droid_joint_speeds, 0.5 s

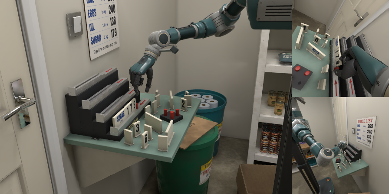R joints 33 47 -56 104 65 -47 -20, 478 -75 923, 4 6 -100, 48 87 7, 22, tips 15 21 124, 15 73 125, 7 43 74, -10 40 66, -22 40 58. Torso joints 844. Base. Camera 128 951 1331, 29 -88 -37, -95 -30 -4

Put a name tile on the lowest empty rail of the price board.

[0.26, -0.33, -0.24, -0.29, 0.72, -0.66, -1.45, 0.79, 0.000, 0.002, 0.001, 0.001, -0.002, 0.000, 0.000, 0.000, 0.000, 0.000, 0.000, 0.000, 0.002, 0.000, 0.002, 0.000, 0.000, 0.000, 0.000]
